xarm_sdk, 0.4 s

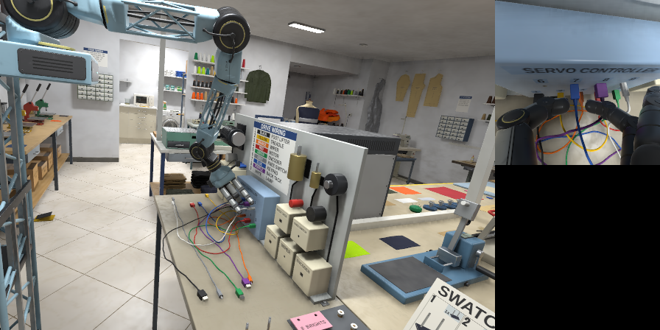R 717 57 122, 59 -19 -78, -13 -98 13, 24, tips 0 -25 158, 30 121 160, 0 23 160, -30 121 160. Base. Camera 230 -982 565, 43 87 -24, 90 -41 11
arm.set_servo_cartesian([717.3, 57.3, 121.8, 170.4, -37.5, -1.9])
arm.set_gripper_position(135)
arm.move_thumb(0.0, -24.9, 157.7)
arm.move_index(30.3, 121.4, 160.0)
arm.move_middle(0.0, 22.6, 160.2)
arm.move_ring(-30.3, 121.1, 160.2)
base.move(0.0, 0.0, 0.0)

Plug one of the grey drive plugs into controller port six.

arm.set_servo_cartesian([714.3, 58.5, 129.4, 170.4, -37.5, -1.9])
arm.set_gripper_position(129)
arm.move_thumb(0.0, -24.1, 157.8)
arm.move_index(30.3, 125.9, 155.5)
arm.move_middle(0.0, 22.6, 160.3)
arm.move_ring(-30.3, 125.4, 156.5)
base.move(0.1, 0.0, 0.0)
